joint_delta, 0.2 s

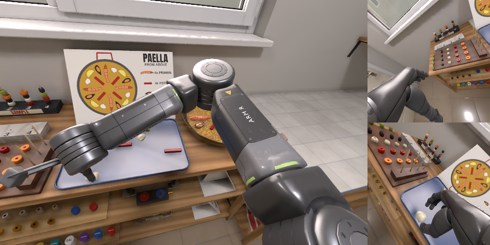R joints 109 24 -103 115 57 -81 98, 488 -29 54, 0 -1 -100, 100 -3 0, 43, tips 15 18 124, 24 76 125, 6 76 125, -10 40 66, -21 39 60. L joints 75 76 -27 112 80 -98 28, 444 401 240, 0 0 -100, -100 0 0, 96, tips 15 12 123, 21 -106 124, 4 -106 125, -13 -107 122, -28 -104 102. Torso joints 189. Base. Head -39 34. Camera 140 -54 481, 56 -52 -65, -62 -78 10

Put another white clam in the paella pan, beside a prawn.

R500502501501500502499501t500500500i500499500m500500500r500500500l501500500 B500500500 E501500
